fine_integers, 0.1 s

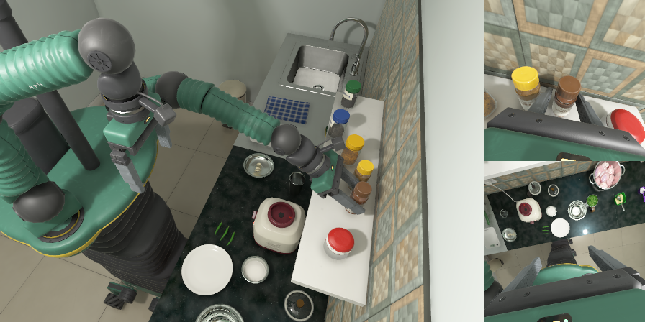R 380 -112 728, 0 0 -100, 0 -100 0, 110. L 836 61 541, 82 -3 -57, -3 -100 0, 56. Camera 671 -418 1221, -19 59 -79, 95 30 0
38014,-11208,72841,-31411,11,31,11000,83603,6120,54079,27742,-414,14427,5555

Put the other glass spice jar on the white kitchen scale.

37943,-11183,72871,-31414,10,7,11000,83542,6115,54123,27729,-408,14450,5555
